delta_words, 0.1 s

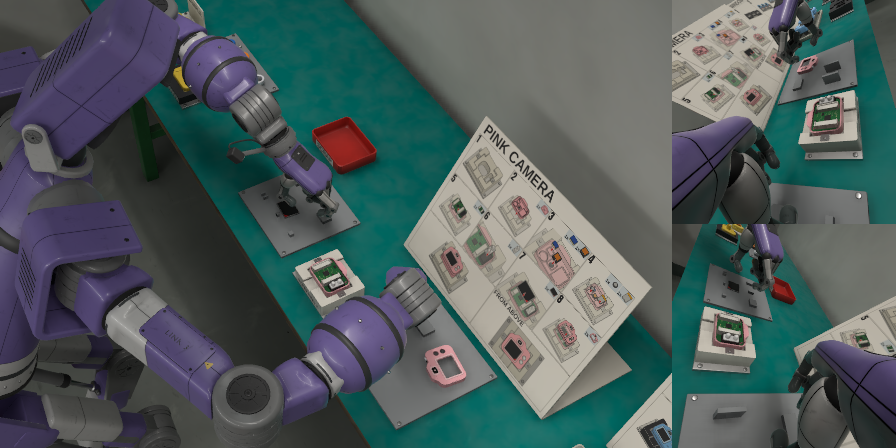R 106 1357 946, 0 100 1, 8 -1 100, 27, tips 16 18 106, 16 77 108, 6 43 74, -10 40 66. L -47 1367 1183, -1 100 -1, -90 0 43, 27, tips 16 -18 106, 16 -76 107, 6 -44 74, -10 -40 66. Base. Camera 1437, 0 76 64, 100 0 0

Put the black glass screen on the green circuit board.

R right 0 close 1t500500500i500500500m500500500r500501499 L left 7 down 2 away 21 cw 9 open 1t500500500i499500500m500500500r500500500 B500500500
